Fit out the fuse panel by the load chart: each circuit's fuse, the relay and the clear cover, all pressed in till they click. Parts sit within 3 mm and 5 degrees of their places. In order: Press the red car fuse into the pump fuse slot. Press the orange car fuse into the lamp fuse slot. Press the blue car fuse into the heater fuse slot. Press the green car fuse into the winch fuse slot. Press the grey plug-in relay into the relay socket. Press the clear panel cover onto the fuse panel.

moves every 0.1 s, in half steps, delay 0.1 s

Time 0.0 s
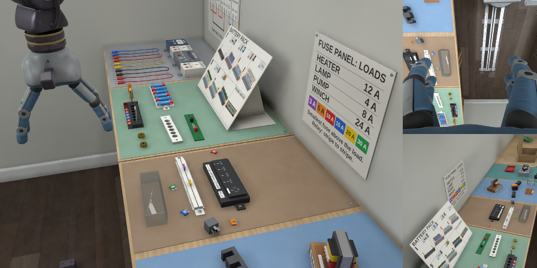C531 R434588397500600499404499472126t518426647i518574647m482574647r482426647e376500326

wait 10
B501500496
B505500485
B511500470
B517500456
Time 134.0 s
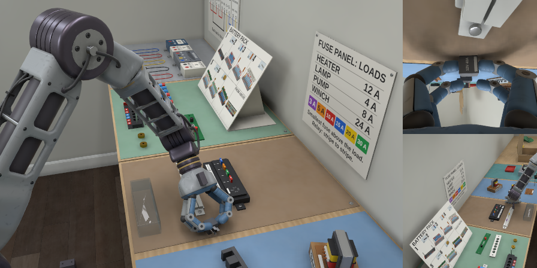C531 R504667410537569438586500551025t518478631i518519631m482518630r482482630e442550404

hold
hold
R500496502502496502500i500494498
R499490506504490503500
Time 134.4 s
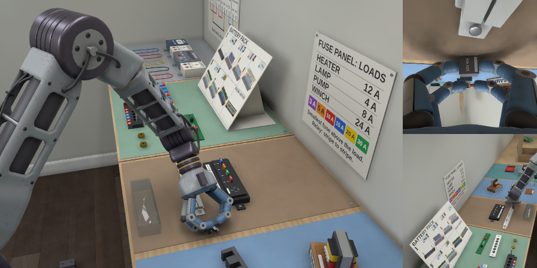C531 R504667410537569438586500551024t518479630i518519631m482513628r482487628e442550404

R499484518511474508500
R498484532520458516500
R497484542524440525500
R499486549525430529500
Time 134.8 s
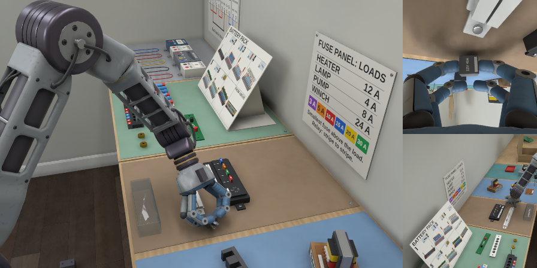C531 R504665414542576450576500565024t518479630i518519631m482513628r482487628e438545399

R502490547523430530500t500503499m500500501r500499501
R503494543519436532500t500502499
R503498541512440533500m500501501
R505500541509442532500t500502499i500495498
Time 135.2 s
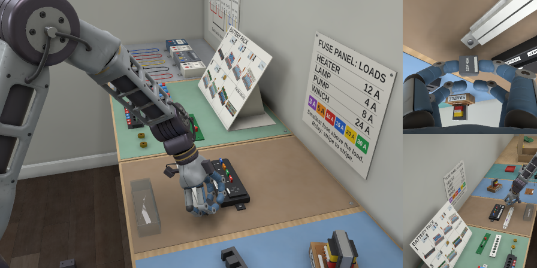C531 R504664424539591484537501593024t518479631i518519631m482513629r482487628e434538388

R507504542505444531500i500497499m500502501r500498501
R507506540503444531500t500502500m500502501
R507512542498442532500m500502501r500498501
R504516535497452526500
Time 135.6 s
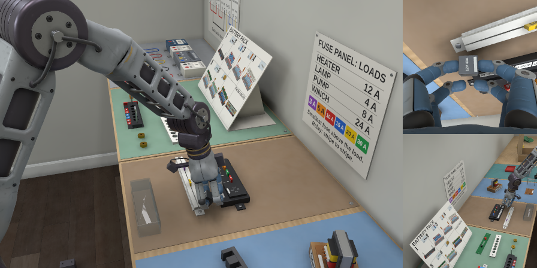C531 R504664433521598500498501600024t518478631i518519631m482514630r482485629e438539387

R502518523497468516500t500502499
R501510508499484508500
R502506502m500500499
Rt500503498i500495498m500499499r500501499
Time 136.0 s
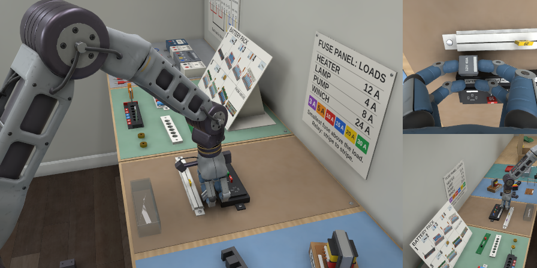C531 R505668439507600502474500596024t518478631i518519631m482515630r482485630e444544391

R500500500t500504498m500498499r500502499
Ri500494497m500497499r500503499
Rt500506498i500492497m500496499r500504499
hold
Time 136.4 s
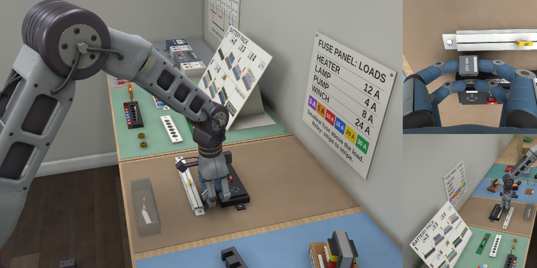C531 R505668439507600502473500596024t518479631i518519631m482514629r482486629e444544391

Rt500505499
R502500500t500504499i500494498m500501501r500499501
R506500501t500503499m500502501r500498501
R508498501500500502500i500495498m500503501r500497501
